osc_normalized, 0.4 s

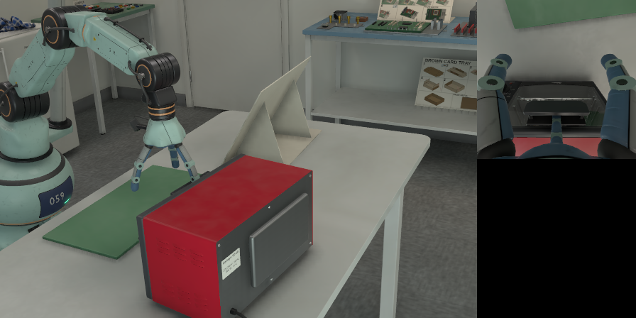R 571 -183 932, 1 0 -100, 63 78 0, 142, tips 0 -82 146, 71 41 146, -70 41 147. Base. Camera 1295 -1247 1520, -42 82 -40, 90 43 -5

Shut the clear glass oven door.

[-0.063, -0.006, 0.154, -0.014, -0.014, -0.021, -0.73, 0.000, 0.089, 0.003, -0.084, -0.050, -0.002, 0.032, -0.020, -0.004, 0.000, 0.000, 0.000]
